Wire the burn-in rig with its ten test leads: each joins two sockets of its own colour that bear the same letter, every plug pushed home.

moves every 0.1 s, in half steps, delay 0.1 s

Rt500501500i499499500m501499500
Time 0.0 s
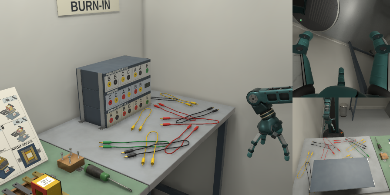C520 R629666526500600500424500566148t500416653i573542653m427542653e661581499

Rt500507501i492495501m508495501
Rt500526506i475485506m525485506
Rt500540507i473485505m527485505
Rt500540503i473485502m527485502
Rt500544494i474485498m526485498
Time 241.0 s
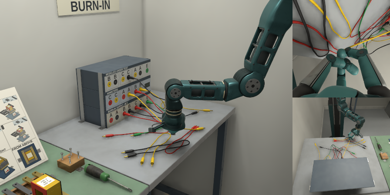C520 R527640522507573568509432572014t500531603i499499639m512493624e591581498

R472524462485500501500
R486516471489500501500
Rt500499504m504498495
hold
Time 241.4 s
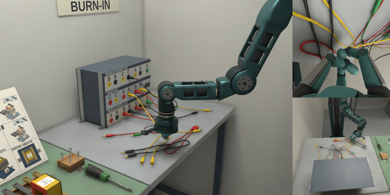C520 R521644519508578562511438578013t500531603i500500640m512493623e585578498

R509504482
R506504486
R493506499496490497500
R479506513494482496500
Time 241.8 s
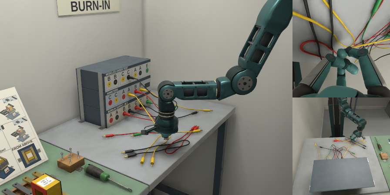C520 R521644519507579561510438578014t500531604i500500640m512493623e585578498

R470502520494480496500t500498503i485491483
R462498523496478500500i486492483
R460494527494476501500i486492483
R462492530496476500500t500499504i486492483
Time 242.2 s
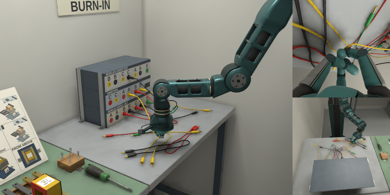C520 R514644523499581559497441581015t500531602i498499637m512493623e580576501

R462492532496474500500i486492483
R462494526496474500500
R457496513496476500500i486492483
R455500500496478500500
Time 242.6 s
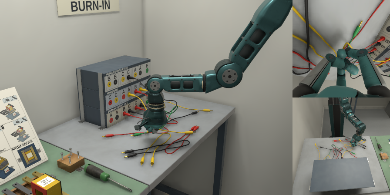C520 R505643529489583555482444581015t500531603i498499637m512493623e574574504

R453502490496480500500
R458502488497482499500
R475500490497488499500
Rt500498504
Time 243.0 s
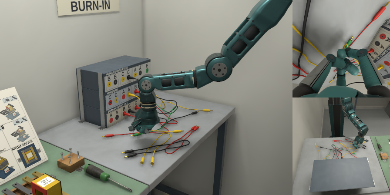C520 R496643527481584550470446579015t500531602i498499637m512493623e565568505

hold
hold
hold
Rt500499504
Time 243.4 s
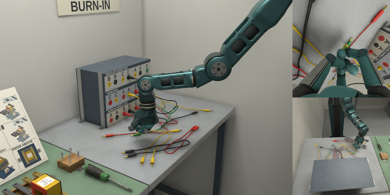C520 R496643527481585550469447579015t500531602i498499637m512493623e564567505

R502510499t500499504
R505526497i486492483
R504526496
R503512496
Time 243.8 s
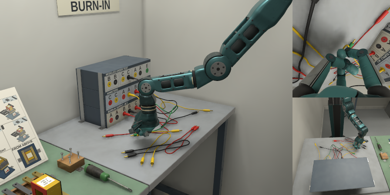C520 R496647527481585550469447579015t500531603i498499637m512493623e564567505

hold
Rt500498504
hold
Ri511506510m495503510
